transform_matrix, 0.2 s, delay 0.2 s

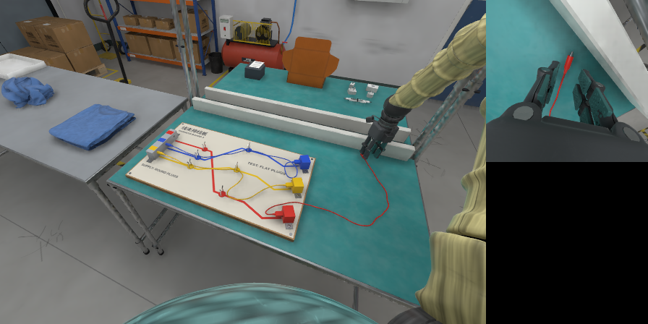R 713 -672 32, 1 0 -100, -6 -100 0, 36. Camera 130 -15 661, 69 -11 -71, -16 -99 0
matrix: 0.998 -0.058 0.013 0.713 -0.058 -0.998 -0.001 -0.672 0.013 0.001 -1.000 0.032; gripper: 0.036

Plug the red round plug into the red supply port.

matrix: 0.997 -0.078 0.013 0.715 -0.078 -0.997 -0.001 -0.669 0.013 0.000 -1.000 0.019; gripper: 0.026
